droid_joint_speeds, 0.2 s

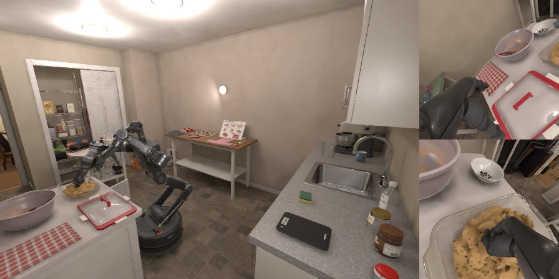R joints 108 13 -95 81 -106 89 -58, 595 -7 54, -1 33 -95, 63 -73 -26, 0, tips 34 64 103, 21 42 64, 5 40 64, -10 38 59, -22 37 54. L joints 142 71 -87 96 92 -98 26, 459 401 318, 0 0 -100, -100 0 0, 96, tips 15 12 123, 21 -106 124, 4 -106 125, -13 -107 122, -28 -104 102. Torso joints 172. Base. Camera 712 1638 763, -65 -71 -25, -73 68 -2

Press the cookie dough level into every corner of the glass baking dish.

[0.00, 0.00, 0.00, 0.00, 0.00, 0.00, 0.00, 1.00, 0.000, 0.000, 0.000, 0.000, 0.000, 0.000, 0.000, 0.000, 0.000, 0.000, 0.000, 0.000, 0.000, 0.000, 0.000, 0.00, 0.00, 0.00, 0.00, 0.00, 0.00, 0.00, 0.00, 0.000, 0.000, 0.000, 0.000, 0.000, 0.000, 0.000, 0.000, 0.000, 0.000, 0.000, 0.000, 0.000, 0.000, 0.000, 0.000, 0.000, 0.000, 0.00]
